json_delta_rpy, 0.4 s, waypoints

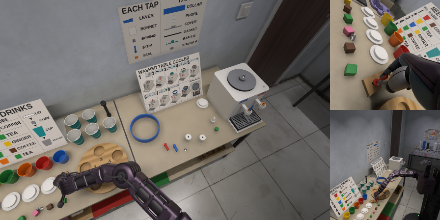R 658 -2 49, 0 0 -100, 96 26 0, 0, tips 12 30 104, 14 46 106, 6 36 54, -8 33 49, -18 33 44. Base. Camera 196 -160 988, 29 -44 -85, -82 -58 2

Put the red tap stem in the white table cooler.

{"arm": {"position": {"x": -27.9, "y": -48.6, "z": 73.5}, "grip": 0.01, "thumb": {"thumb_x": 1.1, "thumb_y": 9.7, "thumb_z": -2.6}, "index": {"index_x": 0.4, "index_y": -9.4, "index_z": -3.6}, "middle": {"middle_x": 0.0, "middle_y": 1.0, "middle_z": -1.0}, "ring": {"ring_x": 0.0, "ring_y": 1.0, "ring_z": -2.0}, "little": {"little_x": 0.0, "little_y": 1.0, "little_z": -1.0}}, "base": {"forward": 0.0, "left": -0.3, "turn_left": 0.0}}
